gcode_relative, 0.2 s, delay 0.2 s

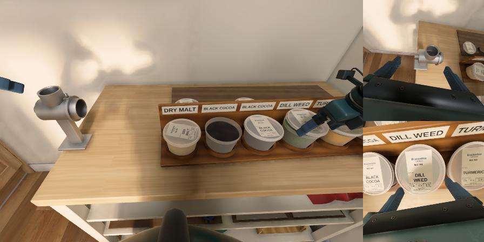R 435 -419 925, 30 4 -95, 18 -98 1, 105. L 419 382 1090, 70 -10 -71, -14 -99 0, 110. Base. Head -2 41. Camera 114 -3 1249, 75 -3 -66, -4 -100 0

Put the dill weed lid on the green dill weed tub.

T1 G91 G1 X1.6 Y0.0 Z-2.4 A0.0 B0.0 C0.0 S95.9
